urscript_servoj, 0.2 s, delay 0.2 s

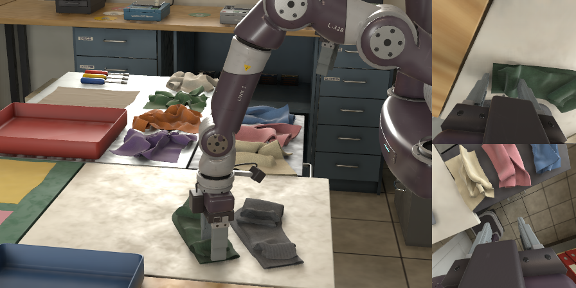R joints 56 4 11 127 13 31 -53, 256 -430 1039, 17 -3 -99, -25 -97 -1, 58. L joints -2 55 3 102 11 18 14, 471 164 827, 2 -6 -100, 38 -92 6, 63. Torso joints 728. Base. Camera 336 1318 1456, 11 -93 -34, -99 -12 2
servoj([0.9776, 0.0763, 0.1979, 2.2112, 0.2329, 0.5455, -0.9166]) # right
rq_move(96) # right
servoj([-0.0267, 0.9618, 0.0607, 1.7856, 0.1869, 0.3172, 0.2382]) # left
rq_move(84) # left
set_torso([0.728])
set_base([0.000, 0.000, 0.0000])

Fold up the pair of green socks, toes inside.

servoj([0.9777, 0.0756, 0.1968, 2.2104, 0.2313, 0.5477, -0.9150]) # right
servoj([-0.0290, 0.9922, 0.0703, 1.7645, 0.1996, 0.2967, 0.2275]) # left
set_base([0.000, 0.000, -0.0003])
